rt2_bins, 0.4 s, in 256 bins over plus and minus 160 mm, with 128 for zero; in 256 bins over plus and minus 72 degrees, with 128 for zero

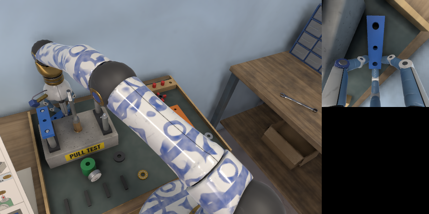R 663 222 805, -1 0 -100, 100 3 -1, 28, tips 0 -24 145, 18 12 145, -17 10 144. Base. Camera 42 229 1453, 56 -40 -73, -47 -88 11

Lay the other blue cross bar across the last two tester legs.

0 128 122 135 128 128 120 234 128 128 128 129 127 128 128 128 128 128 128 128
